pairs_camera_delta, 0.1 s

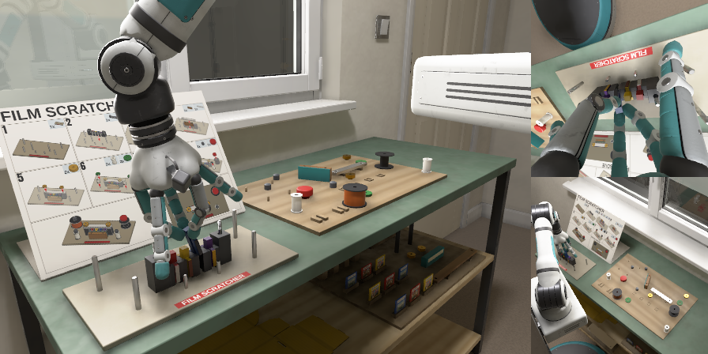R -121 81 613, 20 89 42, -87 -3 49, 8, tips 0 -10 146, 95 -31 143, 7 10 147, -8 11 146, -100 -33 140. Base. Camera 1103, -2 -96 -29

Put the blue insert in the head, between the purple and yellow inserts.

position x=+1 y=+0 z=+1 rotation rx=-1.1 ry=-0.3 rz=+1.2 grip=-8 thumb thumb_x=-1 thumb_y=+6 thumb_z=-3 index index_x=+5 index_y=-1 index_z=-4 middle middle_x=-4 middle_y=-2 middle_z=-2 ring ring_x=+7 ring_y=-6 ring_z=-5 little little_x=+0 little_y=+0 little_z=+0 | base forward=+0 left=+0 turn_left=+0.0
